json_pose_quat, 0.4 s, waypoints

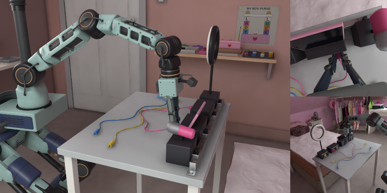R 674 -116 54, 11 -1 -99, -14 -99 -1, 17. Base. Camera 799 -1041 488, -23 92 -33, 97 24 0
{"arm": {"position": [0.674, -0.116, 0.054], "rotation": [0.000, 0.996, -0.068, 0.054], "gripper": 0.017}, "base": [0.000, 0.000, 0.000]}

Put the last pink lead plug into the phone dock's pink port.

{"arm": {"position": [0.694, -0.119, 0.055], "rotation": [0.001, 0.992, -0.068, 0.107], "gripper": 0.000}}
